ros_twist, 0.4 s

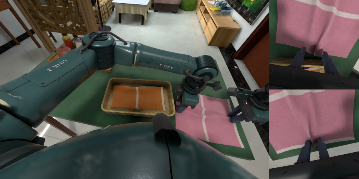R 380 -355 14, 0 -1 -100, 100 -3 0, 20. L 383 -129 32, 0 0 -100, -100 3 0, 46. Base. Head 12 52. Camera 102 16 455, 60 13 -79, 21 -98 0

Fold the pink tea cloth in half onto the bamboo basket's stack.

right_twist: {linear: {x: 0.000, y: 0.000, z: 0.000}, angular: {x: 0.02, y: 0.01, z: 0.00}}
right_gripper: {position: 0.015}
left_twist: {linear: {x: 0.000, y: 0.000, z: 0.000}, angular: {x: 0.00, y: 0.00, z: 0.00}}
left_gripper: {position: 0.046}
cmd_vel: {linear: {x: 0.000, y: 0.000}, angular: {z: 0.000}}
head: {pan: 0.00, tilt: 0.00}
